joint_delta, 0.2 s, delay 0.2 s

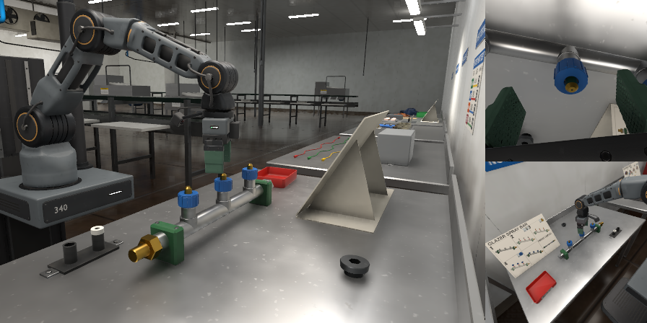R joints -10 35 79 2 66 164, 580 99 1019, -2 4 -100, -42 91 4, 94. Torso joints 512. Camera 1023 -527 1178, -51 84 -20, 85 52 2

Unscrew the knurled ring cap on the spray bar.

R482509495476483528500
